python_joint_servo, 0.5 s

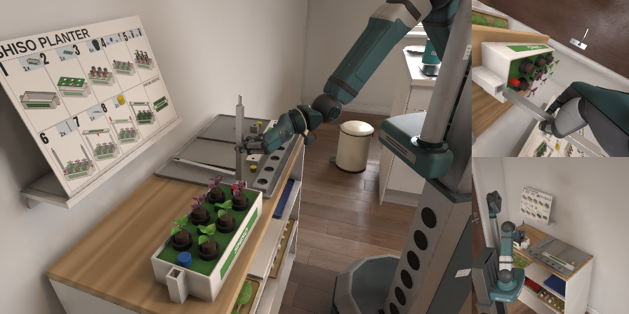R joints -99 32 111 -37 -82, -14 673 1056, 47 83 -30, -88 48 -5, 4, tips 15 32 125, 16 59 126, 7 44 65. Torso joints 649. Base. Camera -717 774 1438, 86 -10 -51, -14 -99 -4
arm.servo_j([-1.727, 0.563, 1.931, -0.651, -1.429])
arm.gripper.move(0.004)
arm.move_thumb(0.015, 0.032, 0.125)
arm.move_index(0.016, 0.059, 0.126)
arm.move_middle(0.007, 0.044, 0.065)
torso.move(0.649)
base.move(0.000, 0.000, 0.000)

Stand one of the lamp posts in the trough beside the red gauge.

arm.servo_j([-1.725, 0.577, 1.922, -0.658, -1.430])
arm.gripper.move(0.000)
arm.move_thumb(0.017, 0.039, 0.123)
arm.move_index(0.017, 0.052, 0.124)
arm.move_middle(0.006, 0.044, 0.065)
base.move(0.000, 0.000, -0.001)
